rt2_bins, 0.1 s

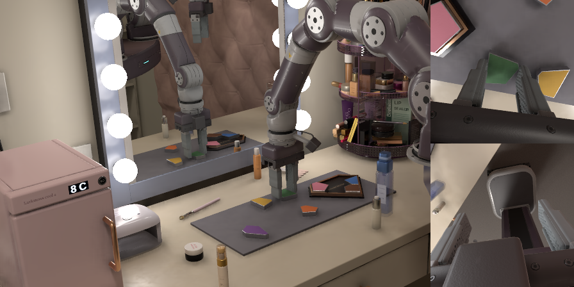R 349 37 285, 0 0 -100, 0 -100 0, 94. L 423 484 27, 0 0 -100, -71 70 0, 40. Base. Camera -1017 428 640, 94 14 -32, 13 -99 -7

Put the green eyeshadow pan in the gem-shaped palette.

0 128 128 128 128 128 128 0 128 128 131 128 128 128 155 128 128 128
